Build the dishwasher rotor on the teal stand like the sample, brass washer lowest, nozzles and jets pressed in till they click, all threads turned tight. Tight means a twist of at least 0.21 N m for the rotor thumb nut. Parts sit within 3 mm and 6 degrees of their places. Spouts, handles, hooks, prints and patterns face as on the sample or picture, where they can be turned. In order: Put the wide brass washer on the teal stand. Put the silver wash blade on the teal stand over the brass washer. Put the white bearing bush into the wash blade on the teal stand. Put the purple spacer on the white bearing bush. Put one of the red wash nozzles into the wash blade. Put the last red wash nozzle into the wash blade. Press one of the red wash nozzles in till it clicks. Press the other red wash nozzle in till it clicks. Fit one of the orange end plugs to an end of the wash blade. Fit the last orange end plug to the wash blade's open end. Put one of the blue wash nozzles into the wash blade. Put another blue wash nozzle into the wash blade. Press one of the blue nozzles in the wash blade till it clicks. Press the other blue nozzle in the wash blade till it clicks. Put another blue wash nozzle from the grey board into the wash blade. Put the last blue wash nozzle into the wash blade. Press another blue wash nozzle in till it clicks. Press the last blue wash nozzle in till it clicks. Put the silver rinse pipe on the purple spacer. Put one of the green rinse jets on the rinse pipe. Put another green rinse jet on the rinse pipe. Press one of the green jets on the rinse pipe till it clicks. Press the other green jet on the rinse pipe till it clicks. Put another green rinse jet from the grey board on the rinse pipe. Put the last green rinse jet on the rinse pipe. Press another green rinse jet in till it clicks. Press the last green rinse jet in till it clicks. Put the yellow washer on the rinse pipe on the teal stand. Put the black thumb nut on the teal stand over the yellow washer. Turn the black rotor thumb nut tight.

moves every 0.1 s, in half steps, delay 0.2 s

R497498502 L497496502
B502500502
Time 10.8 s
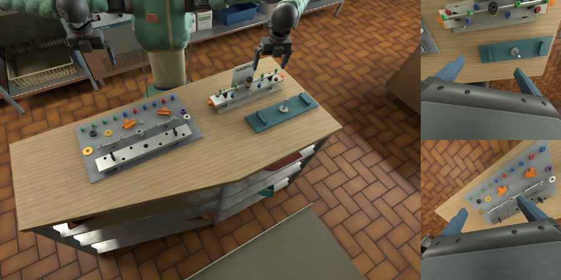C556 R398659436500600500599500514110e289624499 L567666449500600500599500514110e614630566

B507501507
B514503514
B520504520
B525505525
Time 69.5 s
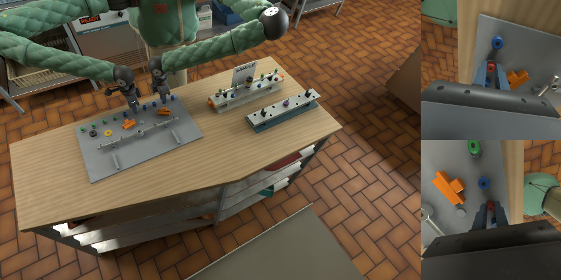C556 R416731441500600500453500588018e296643458 L449731459500600501547501412018e566629474

R538426502 L529420506
R574450500e568468441 L564434506
R604476496e602472419 L594450503
R618492496e615482414 L611460503
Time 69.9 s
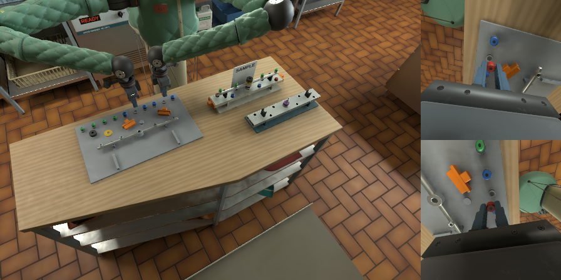C556 R420718441500600500453500588018e298638456 L452717459500600500548500412018e570620478

R619492497e612490423 L611462506
R612492498e612492433 L603462509
R612492498e623494438 L603462509
R613492499e620496444 L605462508
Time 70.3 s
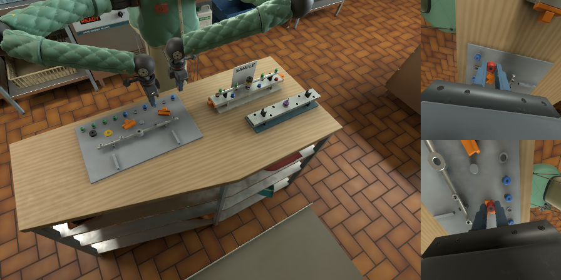C556 R443715440499600500453499588018e321632439 L474708459499600500547501412018e589614492

R613492499e619496453 L606464507
R614492496 L608462505
R616490497 L609462507e566500591
R615492498 L606462507e559500588
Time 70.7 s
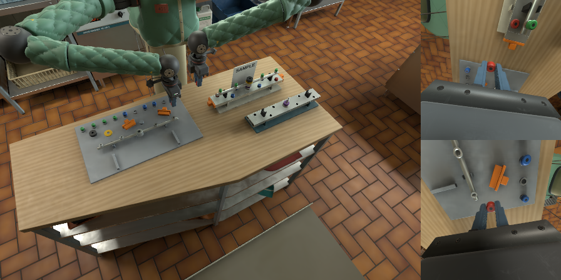C556 R467714439499600500453500588018e346630427 L496701460499600500547501412018e607612511

R612492498 L604462506e554504587
R611492496 L604464506e548510586
R611492496 L604464506e544514584
R609494497 L605468505e539516581
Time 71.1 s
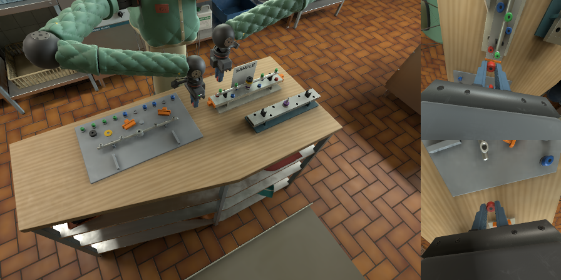C556 R493712437499600500453499588018e371629421 L520693461499600500547501412018e621611532

R611492496 L607472504e534518577
R614492496 L608482505e530520575
R611492496 L606492507e525528566
R608492495 L608498505e524532564
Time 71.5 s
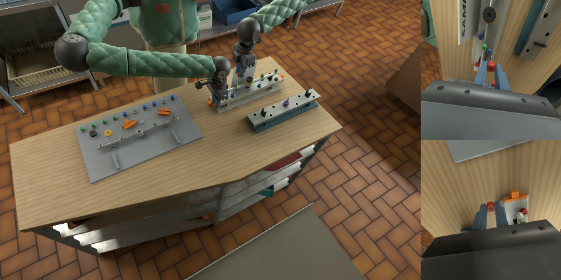C556 R518711436499600500453499588018e396630419 L544687462499600500547501412018e631614552

R610494494 L608504505e520526562
R608498495 L606512507
R606500497 L607516504
R588502498e596524527 L607524504
